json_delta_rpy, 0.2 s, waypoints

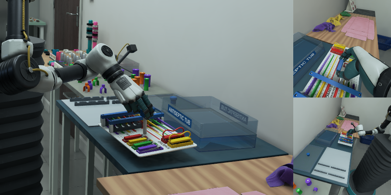R 296 -444 117, 52 -10 -85, -27 -96 -5, 39, tips 13 19 124, 24 72 125, 6 73 125, -10 42 56, -22 42 51. Base. Camera -784 -1488 542, 70 67 -24, 70 -71 6

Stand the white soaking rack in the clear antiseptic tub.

{"arm": {"position": {"x": 0.4, "y": 0.1, "z": 18.0}, "rotation": {"roll": 0.3, "pitch": -0.1, "yaw": 0.0}, "grip": 0.25, "thumb": {"thumb_x": 8.9, "thumb_y": 22.0, "thumb_z": -5.0}, "index": {"index_x": -0.9, "index_y": -9.2, "index_z": -2.1}, "middle": {"middle_x": 0.2, "middle_y": -10.1, "middle_z": -3.1}, "ring": {"ring_x": 0.0, "ring_y": 1.0, "ring_z": 0.0}, "little": {"little_x": 0.3, "little_y": 0.0, "little_z": -0.1}}, "base": {"forward": -0.2, "left": 0.3, "turn_left": 0.0}}
